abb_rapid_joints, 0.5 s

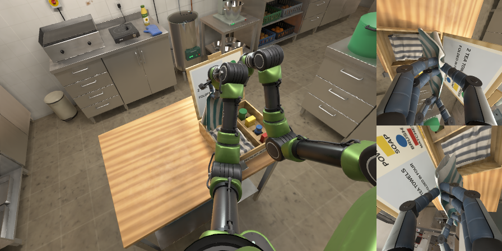R joints 5 36 116 1 -95 -163, 665 -254 399, 33 16 -93, -91 30 -28, 0, tips 0 -8 145, 12 9 146, -12 9 147. L joints -37 47 92 -29 -84 -154, 667 -135 396, 34 -6 -94, 94 -1 34, 0, tips 0 11 144, 12 -10 145, -12 -4 147. Torso joints 692. Base. Camera 115 214 952, 61 -22 -76, -46 -88 -11
T_ROB_R: MoveAbsJ [5.5,36.1,116.3,0.5,-94.5,-163.3], vmax, fine, tool0;
T_ROB_R: g_MoveTo 0.0;
T_ROB_R: Set_thumb [0.0,-7.5,145.0];
T_ROB_R: Set_index [11.5,9.1,146.0];
T_ROB_R: Set_middle [-11.5,9.2,147.5];
T_ROB_L: MoveAbsJ [-37.4,46.6,91.8,-29.0,-83.9,-154.2], vmax, fine, tool0;
T_ROB_L: g_MoveTo 0.4;
T_ROB_L: Set_thumb [0.0,10.7,144.0];
T_ROB_L: Set_index [11.5,-9.8,144.7];
T_ROB_L: Set_middle [-11.5,-3.8,146.8];
Set_torso [691.7];
Set_base [0.0,0.0,0.0];

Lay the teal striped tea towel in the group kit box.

T_ROB_R: MoveAbsJ [5.1,36.2,116.5,-0.1,-94.7,-163.4], vmax, fine, tool0;
T_ROB_R: Set_thumb [0.0,8.1,136.9];
T_ROB_R: Set_index [11.5,-2.1,140.9];
T_ROB_R: Set_middle [-11.5,-6.5,140.3];
T_ROB_L: MoveAbsJ [-37.0,46.3,92.4,-28.8,-84.2,-154.6], vmax, fine, tool0;
T_ROB_L: g_MoveTo 0.0;
T_ROB_L: Set_thumb [0.0,-1.9,138.2];
T_ROB_L: Set_index [11.5,-3.9,141.9];
T_ROB_L: Set_middle [-11.5,9.5,140.5];
Set_base [0.9,-36.3,0.0];
